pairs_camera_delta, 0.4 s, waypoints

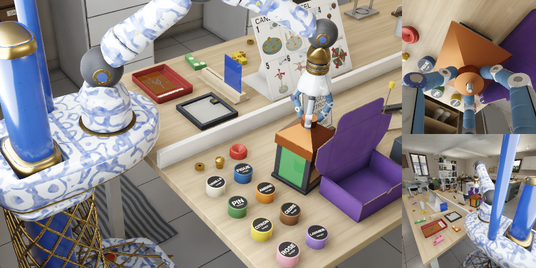R 298 -43 1462, -1 81 58, 69 43 -59, 40, tips 0 -28 146, 23 14 146, -25 15 146. Base. Camera 1043, 2 -80 -60

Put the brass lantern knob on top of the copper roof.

position x=-15 y=-49 z=-34 rotation rx=+0.2 ry=-7.4 rz=-5.5 grip=+16 thumb thumb_x=+0 thumb_y=-8 thumb_z=+1 index index_x=+8 index_y=+5 index_z=+0 middle middle_x=-6 middle_y=+3 middle_z=+0
